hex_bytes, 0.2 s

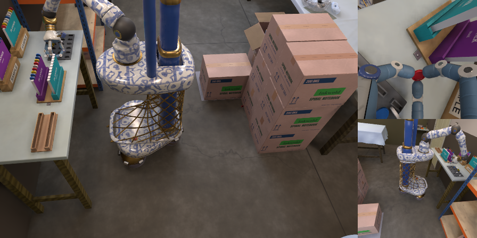R -654 1101 1218, 10 68 -72, -82 -36 -45, 17, tips 0 -13 133, 15 9 132, -17 10 132. Base. Camera 1915, 4 80 59, 100 -6 0

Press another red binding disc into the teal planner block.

87B8077C377F8D87FBFC2800800800800800800800800800800800800
